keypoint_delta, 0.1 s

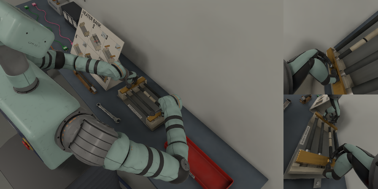R 85 953 683, 0 100 -2, -13 2 99, 11, tips 14 22 90, 15 54 91, 5 37 54. L -63 954 861, -1 100 1, -61 0 -79, 11, tips 15 -22 90, 15 -54 90, 5 -38 53. Base. Camera 1011, -1 77 64, 100 1 0

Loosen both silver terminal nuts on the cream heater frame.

R501499498487501509513500497t500501501i499500500m500499505 L500500503490500506515501489t500501501i500499501m500500501 B500500500
